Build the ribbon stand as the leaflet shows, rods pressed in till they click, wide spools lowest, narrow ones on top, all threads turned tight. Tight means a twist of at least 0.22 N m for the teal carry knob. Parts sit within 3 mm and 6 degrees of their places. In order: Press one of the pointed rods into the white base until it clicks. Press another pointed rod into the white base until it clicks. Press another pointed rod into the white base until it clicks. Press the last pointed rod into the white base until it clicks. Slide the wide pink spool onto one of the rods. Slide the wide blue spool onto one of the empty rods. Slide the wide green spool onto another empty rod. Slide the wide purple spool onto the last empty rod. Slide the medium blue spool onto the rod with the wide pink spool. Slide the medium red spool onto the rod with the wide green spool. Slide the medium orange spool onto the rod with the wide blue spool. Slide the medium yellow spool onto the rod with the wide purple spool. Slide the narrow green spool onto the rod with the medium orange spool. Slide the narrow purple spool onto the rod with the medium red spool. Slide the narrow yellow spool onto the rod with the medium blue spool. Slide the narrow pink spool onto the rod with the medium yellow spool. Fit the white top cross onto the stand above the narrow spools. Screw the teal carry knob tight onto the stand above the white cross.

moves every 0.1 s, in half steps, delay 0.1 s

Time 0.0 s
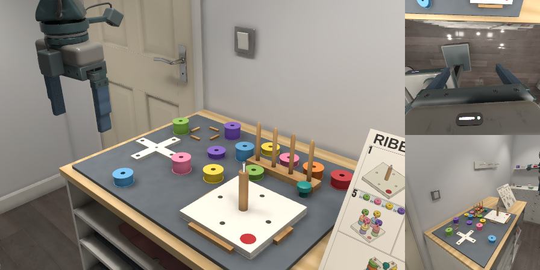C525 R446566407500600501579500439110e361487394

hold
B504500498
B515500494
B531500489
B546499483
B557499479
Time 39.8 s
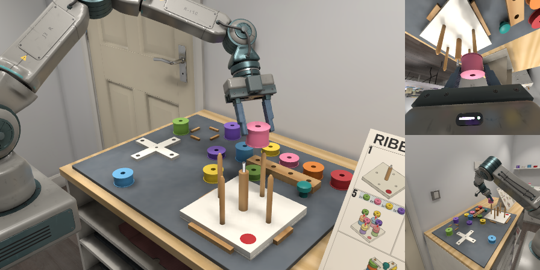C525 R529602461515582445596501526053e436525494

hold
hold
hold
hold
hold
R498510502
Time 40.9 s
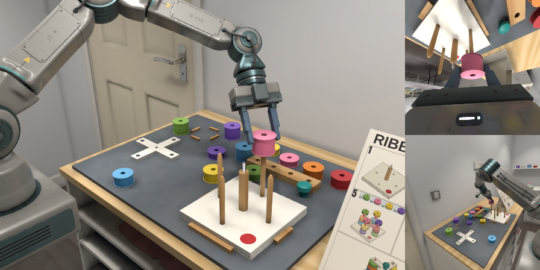C525 R529608460515582445596500527053e438528494

R500558502e512532518
R500570502
R500576502
R500578502
R500572502
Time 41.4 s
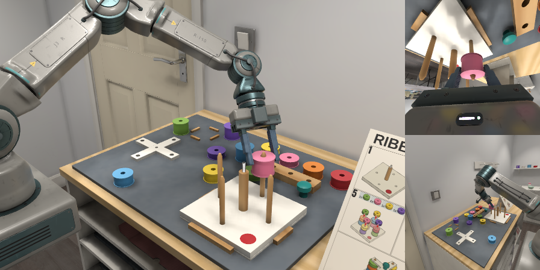C525 R529624460515582444596500526053e442537498

R500564502
R502548502
R502534502
hold
R499506504
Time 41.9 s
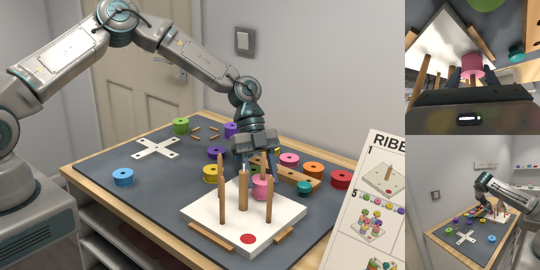C525 R529637460515582444597500526053e445543499

hold
hold
R500500500
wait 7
R500500500500500500521
hold
hold
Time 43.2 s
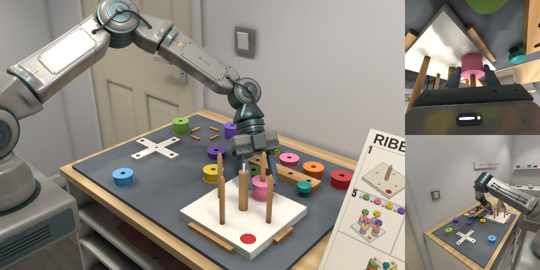C525 R529637460515582445596500526073e445543499

hold
R499494504
R495474522
R490456543
R488454575
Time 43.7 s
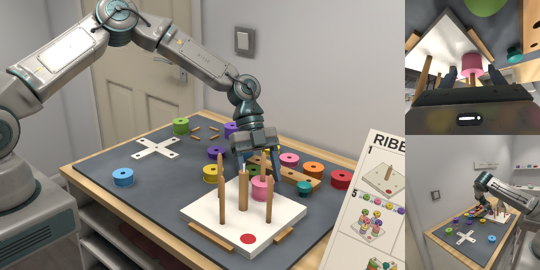C525 R529633464515582445596500526074e443541500

R488466599
R493480614
R493488614
R491494614e486536530
R490498616
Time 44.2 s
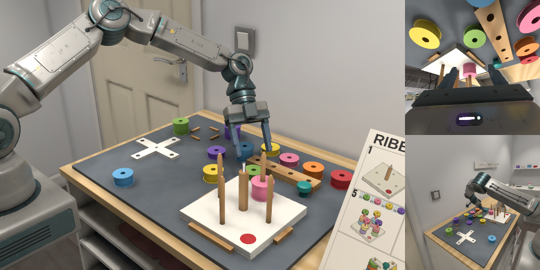C525 R526627491515582445596500526074e437544506

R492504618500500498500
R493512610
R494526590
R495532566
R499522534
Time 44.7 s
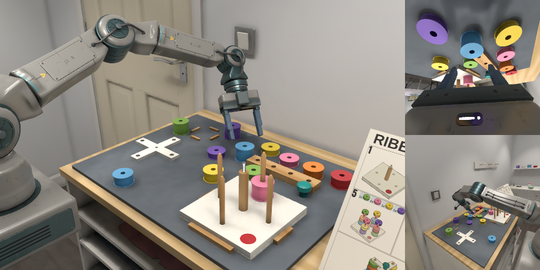C525 R524631516515582444596500526074e439557511

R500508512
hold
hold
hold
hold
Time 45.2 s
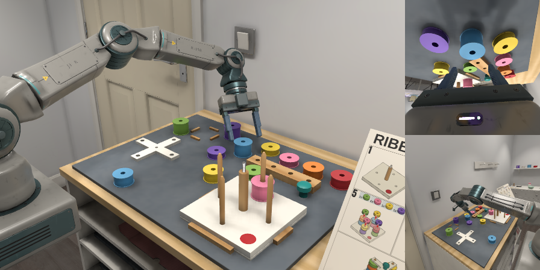C525 R524632517515582445596500526074e440559511

hold
hold
R498480514500490500500
R496466530500480500500
R495486536500474500500
R496524528500478500500
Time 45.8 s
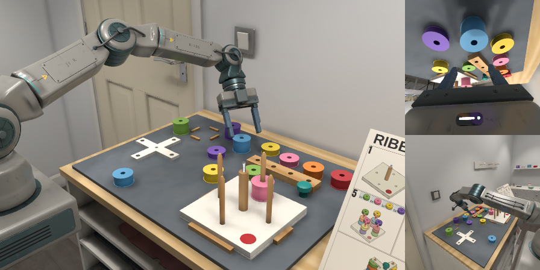C525 R524628521520582446594500535074e436556512

R498530514500486500500
R499512506500494500500
hold
hold
hold
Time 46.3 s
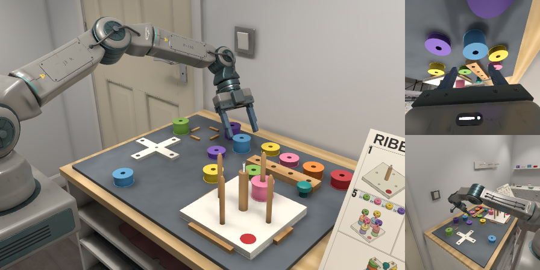C525 R523632524525582448590500543074e435557513

R498480516500490500500
R498466530500480500500
R497486538500474500500
R498524528500476500500
R500532516
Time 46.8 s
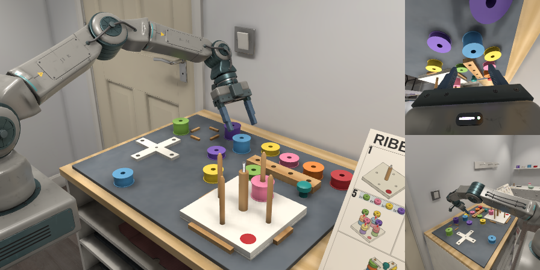C525 R523629529531582452584500554074e432554515

hold
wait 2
R500500500
hold
hold
R502524500500498500500e499518506
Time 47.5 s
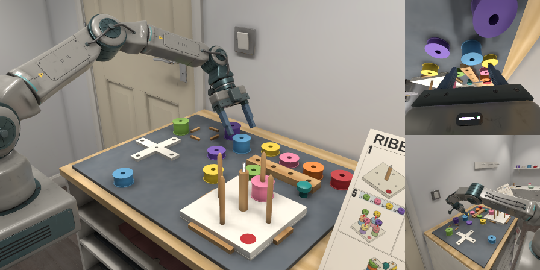C525 R523632530533582453582500557074e431555515

R502546500e501530508
R502554500
R502540500
R500524498
hold
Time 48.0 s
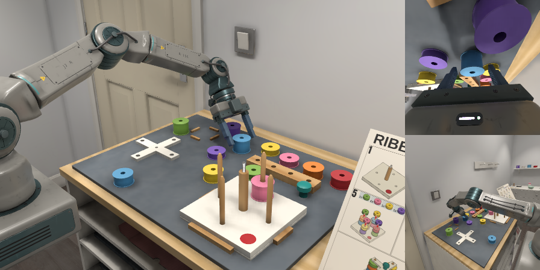C525 R523642530533582453582500558074e432561516

hold
hold
R500498500500500500460
R500500500500500500460
R500500500500500500460
R500500500500500500490
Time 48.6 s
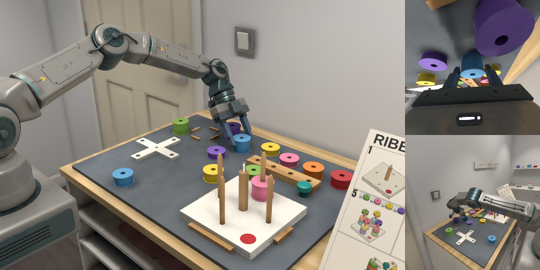C525 R523642530533582453581500558055e432561516

R500496498500502500490
R497474490500506500490
R495448477500512500500
R486430452500522500500
R481428429500532500500
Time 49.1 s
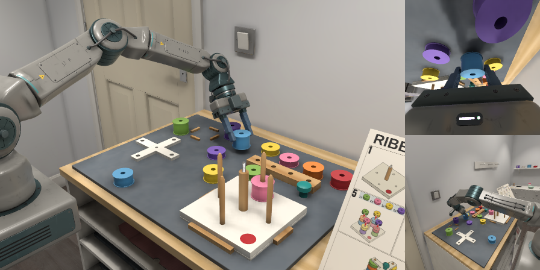C525 R522634526530582451586500551055e431555515

R477432416500538500500
R476438412500540500500e492450483
R474444412500540502500
R473450414500540502500
R475452414500540500500
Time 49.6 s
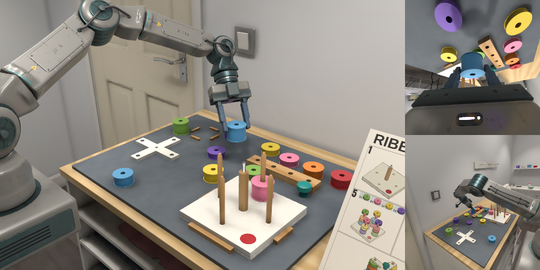C525 R516619505512582444598500520055e430541510

R477456414500538500500
R475456414500538500500
R476458412500540502500e507470477
R474460408500540502500
R472462407500538500500
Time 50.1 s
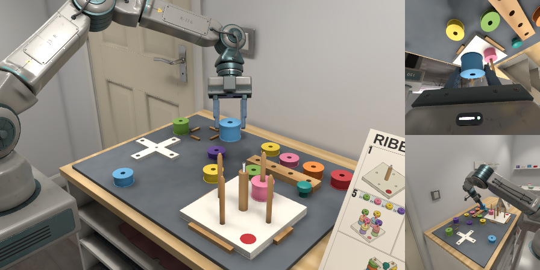C525 R510608483492582444599500486055e431532504

R473464403500538500500
R471468403500536500500
R477484416498530502500
R482498437498522502500e510496485
R491506464e506504497
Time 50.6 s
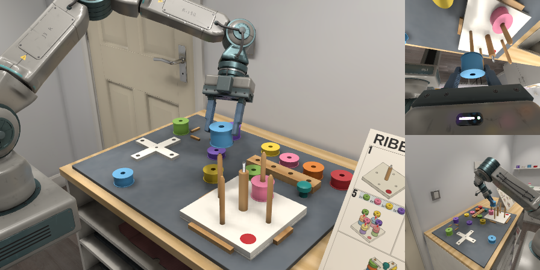C525 R504602461477582448592500460055e434526496

R496504485500504500500
hold
hold
hold
R500508500
R498518500
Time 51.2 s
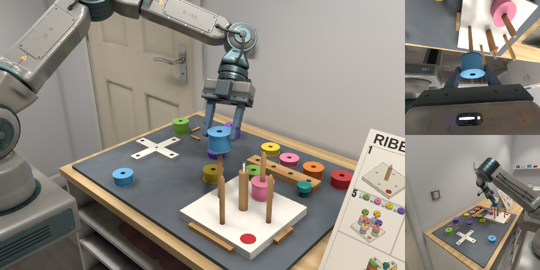C525 R504603460476582448591500458055e434526496

R498526498
R500528500
R500534500
R502544500
R500558500
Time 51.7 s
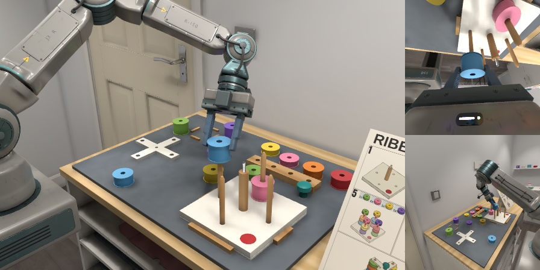C525 R503611459476582448591500458055e436529498

R500568500e514536516
R500574502
R502574500
R502572500
R500564500
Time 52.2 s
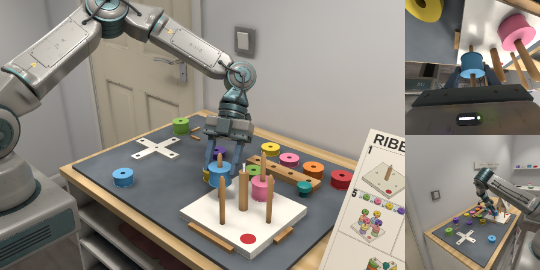C525 R503629459476582448591500458055e441539501

R500548502
R500532502
hold
R500504498
hold
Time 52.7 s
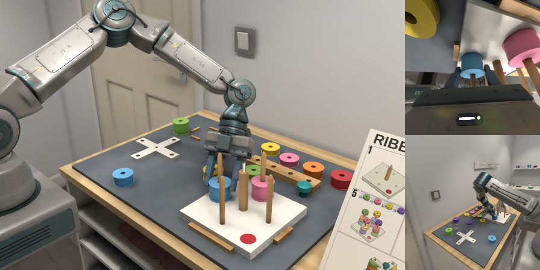C525 R503636459476582448591500458055e442543501

hold
R500500500
hold
hold
hold
R500500500500500500519
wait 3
R503490506
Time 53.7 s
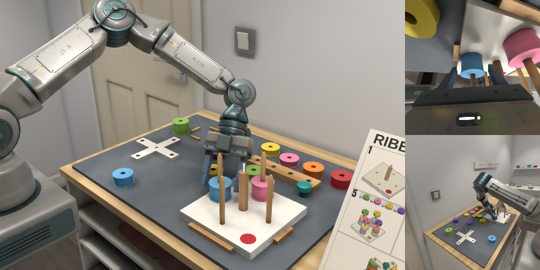C525 R503636459476582448591500458074e442543501

R507468521500502500500
R506450545500508500500
R492450576500520498500
R478462600500532498500
R469474613500540500500
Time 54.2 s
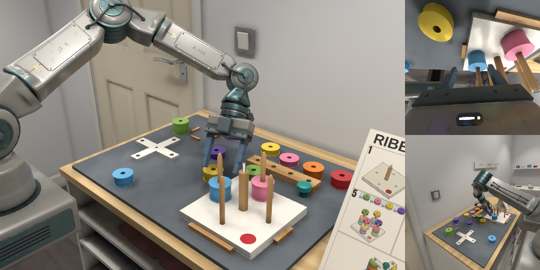C525 R502627473470582451585499447074e440540502

R467484613500542500500e496522518
R467492611502542500500e498526518
R467496607502542500500
R468498603500544500500
R468500601500544500500
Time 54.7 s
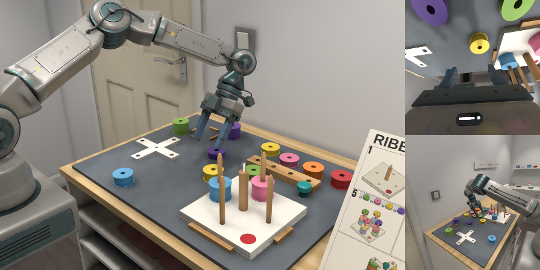C525 R494624501455582465561500421074e439545506

R468502601502542500500
R468502601502542500500
R468504599502544500500
R468508601502544500500e496518512
R468508603502542500500e492520515
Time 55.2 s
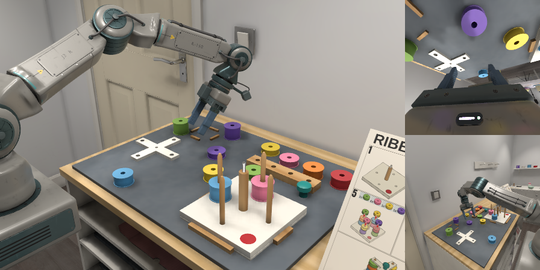C525 R486624526445582484528500404074e439549508

R468510605500542498500
R467510607500542498500
R467514609502544500500
R465518612502542500500
R467524609502540498500
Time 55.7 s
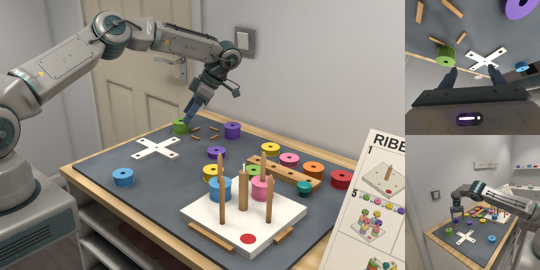C525 R478627553443582504493499400074e436554512

R471530595502534498500
R479532568502526498500
R489520535
hold
R502500500
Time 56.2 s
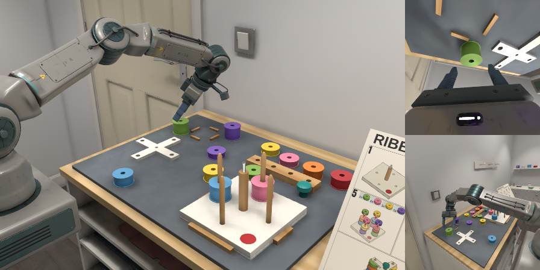C525 R473632567445582514475500403074e434557514

hold
hold
hold
R500522500e499518506
R500542502e503530508
R500550502e505532507
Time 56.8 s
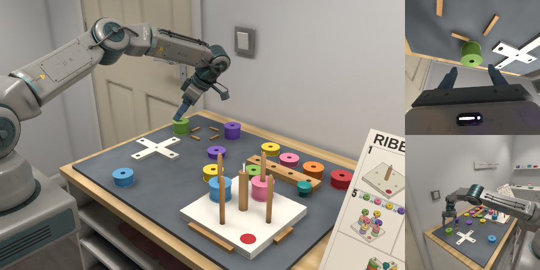C525 R473635567445582514475500403074e434560515

R502536500e506522503
R502522498
hold
hold
hold
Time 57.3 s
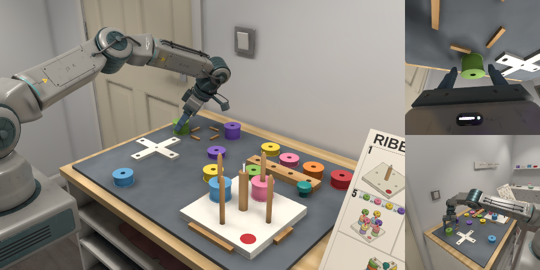C525 R473641567445582514475500403074e435563515

R498500500500500500460
R498500500500500502460
R500500500500500500460
R502500500500500500490
R503484494500502500490
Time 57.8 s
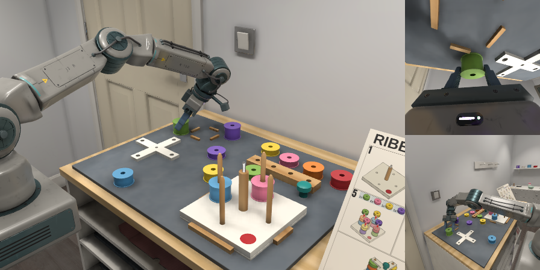C525 R473641567445582514475500403053e435563515

R506456485500504500490
R515434464500506500500
R525428437500508500500
R536436416500510502500
R539444406500510502500e505446475
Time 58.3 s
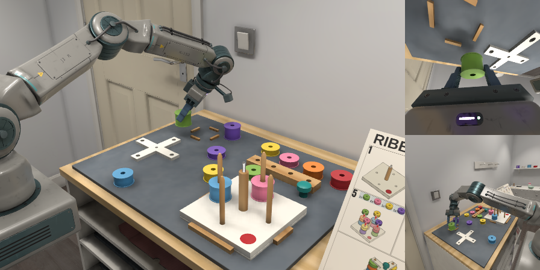C525 R478628556446582518469500405053e434550511

R540454402500510500500
R540460402500510500500
R542462399500510500500
R544464397498512502500
R544466399498512502500e523474465
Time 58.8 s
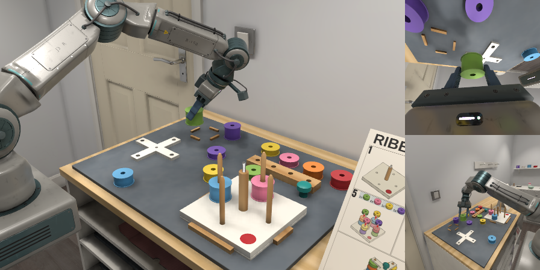C525 R489617531447582523460501408053e437539503

R542470399498512500500e525480467
R542472399500512500500e527482463
R542474397500512500500e532484458
R545474395500512500500e534488456
R544476397500512500500e536492455
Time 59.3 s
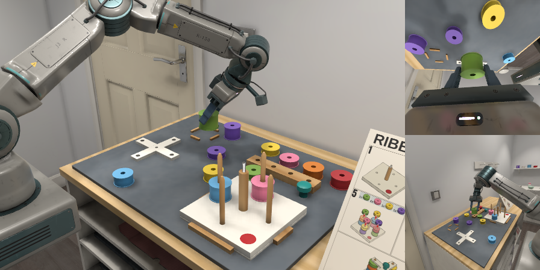C525 R500610506450582528451500413053e445534493

R542476397500514502500e539494449
R542478397500512500500e541484433
R545480395500512500500
R545480395500512500500
R544484397498512500500e540498427
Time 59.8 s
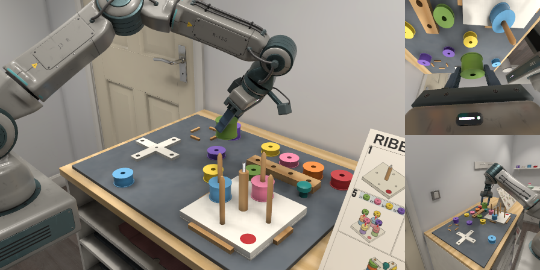C525 R511605480453582534441500419053e455532478

R544484397498512500500e539500423
R545484395500512500500e539508423
R543488395500512500500e540512417
R544490397500510500500e538516412
R545492393500510500500e536520402
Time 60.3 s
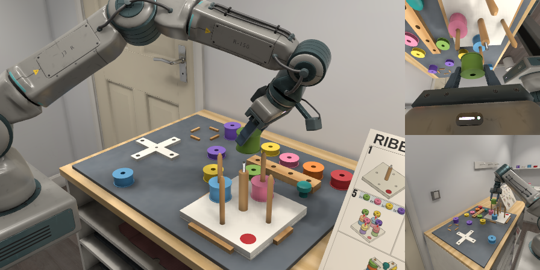C525 R522601453457582538434500425053e465534457

R542500403500510500500e534530412
R533510420500508500500
R521512448
R511508477500502498500
hold
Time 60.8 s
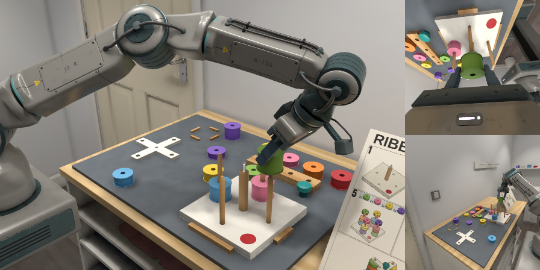C525 R529603436459582540430500429053e471541442

hold
hold
hold
R498510502
R497522504502500500500
R499532504
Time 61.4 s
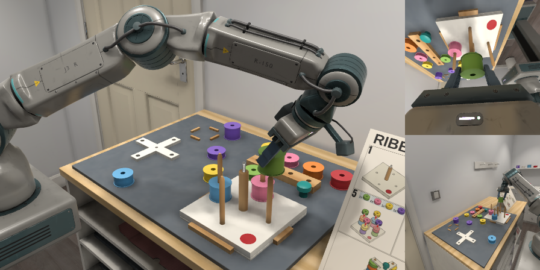C525 R529604436459582541430501429053e471541443

R500536500502500498500
R500548500
R500566502
R499580504
R500586502
